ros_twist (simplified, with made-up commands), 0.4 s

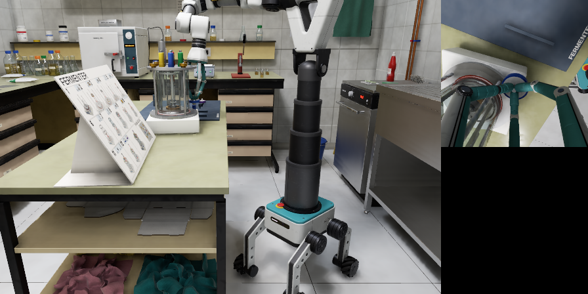R 419 -283 933, 17 4 -98, -64 77 -8, 2, tips 0 -8 199, 6 4 197, -7 4 199. Base. Camera 1223 870 1157, -61 -74 -30, -77 64 0

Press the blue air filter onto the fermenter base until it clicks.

twist: {linear: {x: -0.002, y: 0.001, z: -0.029}, angular: {x: 0.00, y: 0.00, z: 0.00}}
gripper: {position: 0.018}
thumb: {thumb_x: 0.000, thumb_y: 0.002, thumb_z: -0.002}
index: {index_x: 0.000, index_y: 0.000, index_z: 0.000}
middle: {middle_x: 0.000, middle_y: 0.000, middle_z: 0.000}
cmd_vel: {linear: {x: 0.000, y: 0.000}, angular: {z: 0.000}}
